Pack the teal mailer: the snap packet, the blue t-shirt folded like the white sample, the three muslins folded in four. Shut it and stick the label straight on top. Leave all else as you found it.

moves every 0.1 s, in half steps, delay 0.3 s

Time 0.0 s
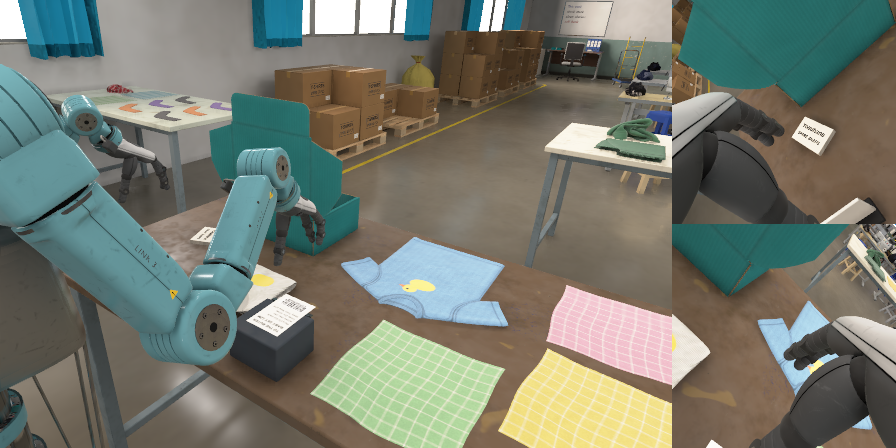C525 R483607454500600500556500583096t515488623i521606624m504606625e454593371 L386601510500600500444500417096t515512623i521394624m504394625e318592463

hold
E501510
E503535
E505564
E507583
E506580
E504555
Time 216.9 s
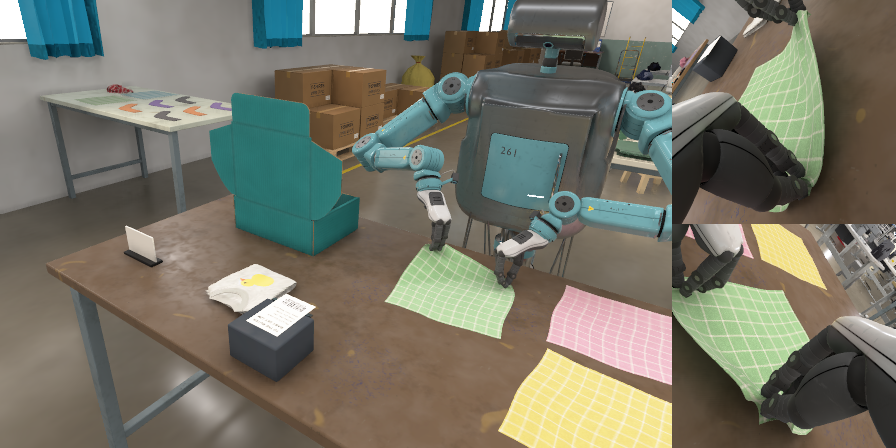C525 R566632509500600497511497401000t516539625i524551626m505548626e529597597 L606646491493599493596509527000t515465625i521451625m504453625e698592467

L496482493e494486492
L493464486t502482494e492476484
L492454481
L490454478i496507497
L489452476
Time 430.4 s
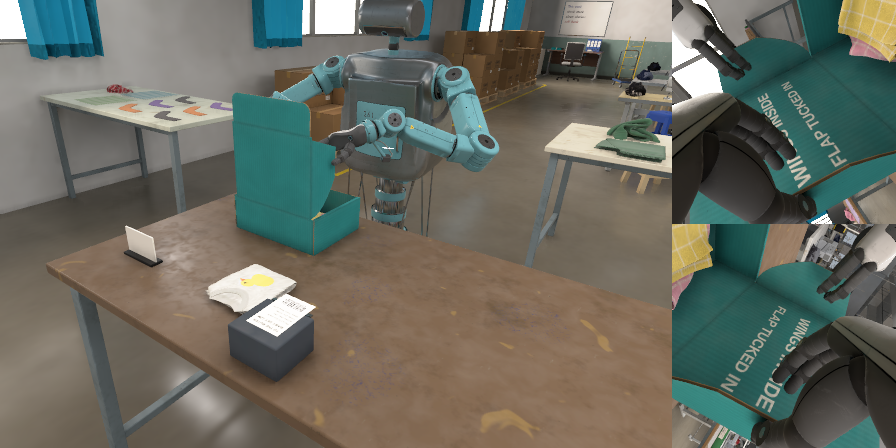C525 R446589579439534428576500435039t514518624i521572625m504572625e437587695 L495589545453534418587500450037t514481625i521428625m504428625e606589578

hold
hold
hold
R500500500 Lt501498500
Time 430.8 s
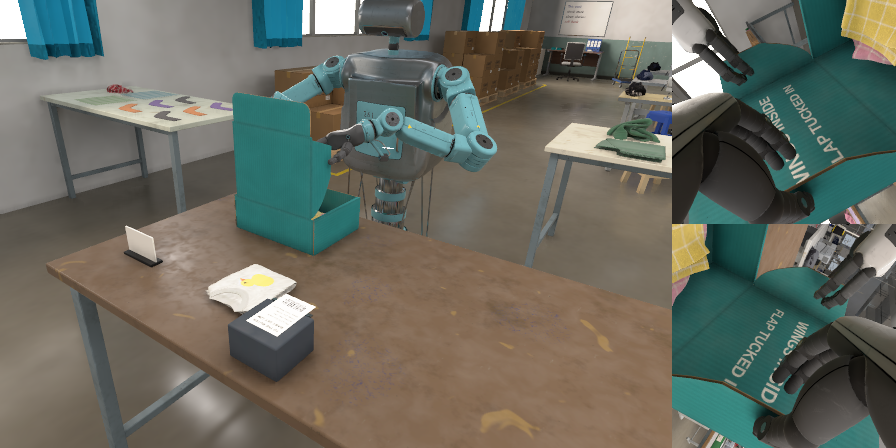C525 R447589578440534428577500436035t515522624i521572625m504572625e438587694 L493589546453534419587500450034t515477624i521428625m504428625e605589578

Rt501501500i500497500m500496500 Lt501500500i500505500m500504500
R497500499500502500500t501500500i500496500m500495500 L502502496500498500500t500501500m500505500
R494500502500504500500m500495500 L504502495500496500500i500505500m500505500
R494502502i500496500m500495500 L504502495i500505500m500505500
R495502503t500501500i500496500m500495500 L505500497i500505500m500505500
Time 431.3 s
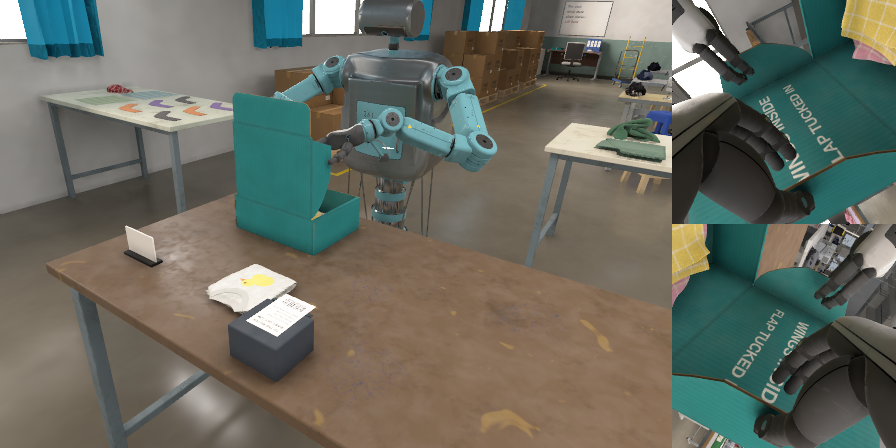C525 R447589578440534428576500436032t515523624i521571625m504570625e438587694 L493589546453534419587500450032t515478624i521431625m504430625e605589578

R493500505i500496500m500495500 L507500495t501500500i500505500m500505500
R493500505i500496500m500495500 L505500497i500505500m500505500
R495500503i500496500m500495500 L505500497i500505500m500505500
R495500503i500496500m500495500 L505500497i500506500m500505500
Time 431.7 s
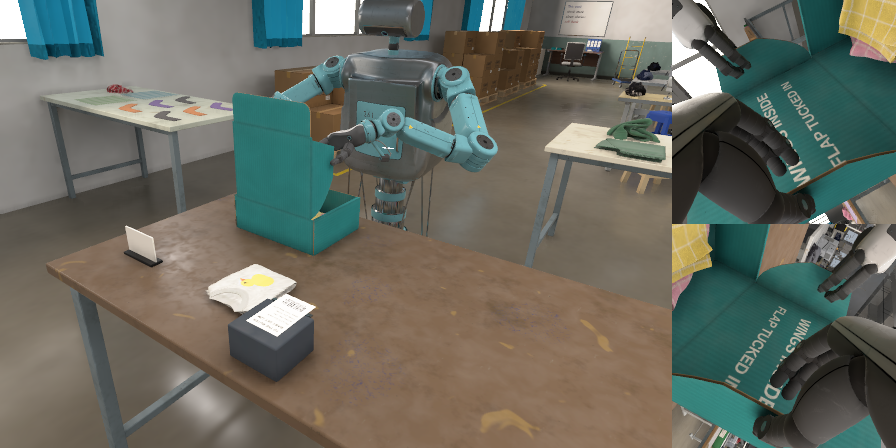C525 R446589579438534429575500434028t515522625i521566625m504564625e438587695 L495589545454534418587500451028t515480624i521437626m504437625e605589578

R495498503i500496500m500495500 L505500497t500498500i500506500m500505500
R495500503i500496500m500495500 L505500497i500506500m500505500
R495500503i500496500m500495500 L506500498i500506500m500505500
Ri500496500m500495500 L506500498t500496500i500502500m500501500
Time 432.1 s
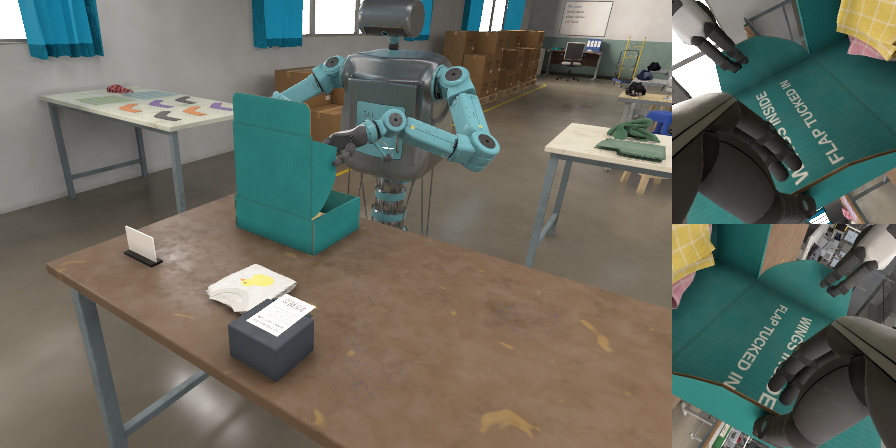C525 R445589580438534429575500434023t515522625i521561625m504558625e437587696 L496589544454534418587500451023t515481624i521443626m504442625e607589578

R498500501i500496500 Lt501492499i500503498m500500499
Ri500495500 Lt501489498i499505497m500501498
Ri500495500 Lt501488498i499503498
Rt500506499i500500499 Li500500498
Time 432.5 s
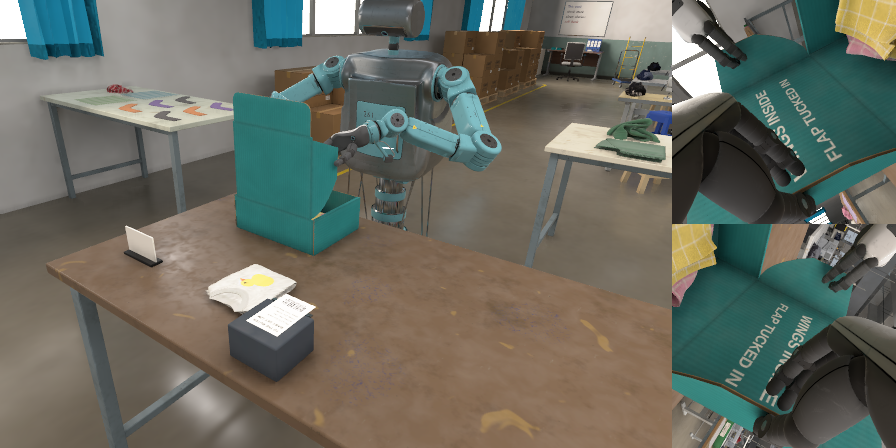C525 R444589581438534429575500434017t515522625i521556625m504552626e437587697 L497589544454534418587500451016t515480625i521449626m504447625e608588578

Rt501510499i500499499m500498499 Lt501490499i500501500m500505500
Rt501514497i500497498m500497498 Li500503499
Rt501512497m500497498 Lt500493499
R503502505t501510498i499495499m500496499 L502504503498500501500t500493499i500507497m500504500
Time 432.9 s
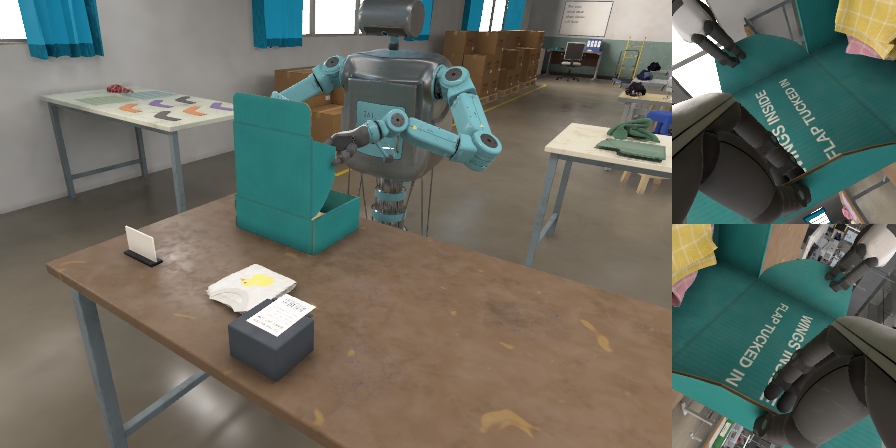C525 R444589581438534429575500434013t515524625i521552625m504551625e437587697 L497589544454534418587500451004t515471623i520455623m504448624e608588578

R505506511499500503500 L507508507497500502500t500492498
R510512518496500505500 L512514514495500503500t501491498m500503499
R514518520493500505500t500508498i500497499m501495498 L514518520492500503500t501490497i498506497m501503499
R516522523493500505500i500497499 L516522523492500503500
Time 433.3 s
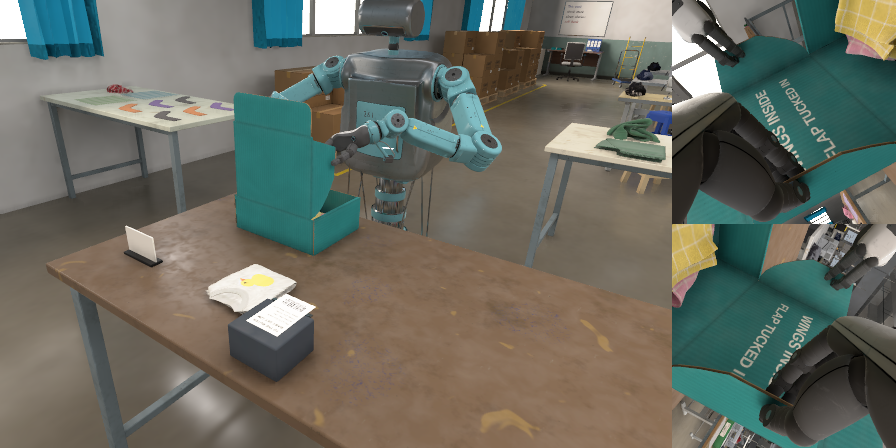C525 R444589581438534429575500434000t516533623i521548624m504548624e437587697 L497589544454533418587500451000t515469624i521456624m504453624e608589578

R516526523495500506500m501495499 L516526523493500505500
R516528523493500507500t501509498m500496499 L516530523492500506500
R516530523492500506500 L516532523491500504500
R515534521492500506500 L516532523492500503500
